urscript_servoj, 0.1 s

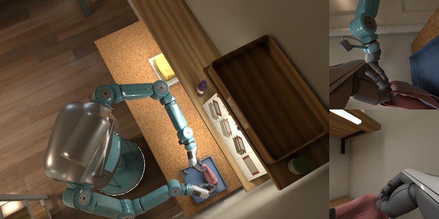R joints 42 11 -42 78 -24 -41 100, 687 -75 138, 63 45 -63, 76 -50 41, 0, tips 16 42 122, 20 56 125, 4 57 124. L joints 71 30 -89 80 5 2 15, 622 12 137, 77 -30 -57, 10 93 -35, 0, tips 12 -40 125, 20 -50 126, 4 -51 126. Torso joints 324. Base. Camera 449 -173 1698, -6 30 -95, 98 18 -1
servoj([0.7319, 0.1883, -0.7267, 1.3543, -0.4222, -0.7201, 1.7373]) # right
rq_move(255) # right
set_thumb([0.016, 0.042, 0.122]) # right
set_index([0.020, 0.056, 0.125]) # right
set_middle([0.004, 0.057, 0.124]) # right
servoj([1.2375, 0.5205, -1.5536, 1.3979, 0.0789, 0.0433, 0.2580]) # left
rq_move(255) # left
set_thumb([0.012, -0.040, 0.125]) # left
set_index([0.020, -0.050, 0.126]) # left
set_middle([0.004, -0.051, 0.126]) # left
set_torso([0.324])
set_base([0.000, 0.000, 0.0000])

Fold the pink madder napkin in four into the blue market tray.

servoj([0.7184, 0.2078, -0.7285, 1.3870, -0.4180, -0.7274, 1.7397]) # right
set_thumb([0.017, 0.050, 0.119]) # right
set_index([0.020, 0.048, 0.122]) # right
set_middle([0.004, 0.055, 0.123]) # right
servoj([1.2440, 0.5240, -1.5633, 1.4240, 0.0761, 0.0233, 0.2562]) # left
set_thumb([0.017, -0.060, 0.117]) # left
set_index([0.020, -0.037, 0.120]) # left
set_middle([0.004, -0.043, 0.122]) # left
set_base([0.000, 0.000, 0.0001])
